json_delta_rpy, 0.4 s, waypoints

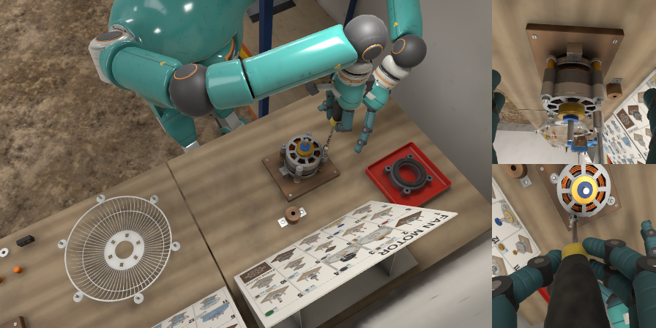R 548 28 262, 0 1 -100, -80 59 1, 15, tips 0 -17 145, 12 15 146, -12 16 146. L 527 108 134, -13 -56 -82, 97 -24 1, 126, tips 0 75 146, 12 -74 147, -12 -74 147. Base. Camera 762 -419 930, -36 30 -88, 68 73 -3

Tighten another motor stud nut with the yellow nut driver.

{"right": {"position": {"x": -0.7, "y": 1.2, "z": -0.2}, "rotation": {"roll": -0.2, "pitch": -0.6, "yaw": 16.0}, "grip": 0.01, "thumb": {"thumb_x": 0.0, "thumb_y": 18.0, "thumb_z": -8.0}, "index": {"index_x": 0.0, "index_y": -15.2, "index_z": -6.1}, "middle": {"middle_x": 0.0, "middle_y": -14.2, "middle_z": -6.2}}, "left": {"position": {"x": -0.5, "y": 0.2, "z": 0.0}, "rotation": {"roll": 0.5, "pitch": -0.3, "yaw": 0.0}, "thumb": {"thumb_x": 0.0, "thumb_y": 0.7, "thumb_z": 0.1}, "index": {"index_x": 0.0, "index_y": 1.0, "index_z": -0.3}, "middle": {"middle_x": 0.0, "middle_y": 0.9, "middle_z": -0.4}}, "base": {"forward": 0.0, "left": -0.1, "turn_left": 0.0}}
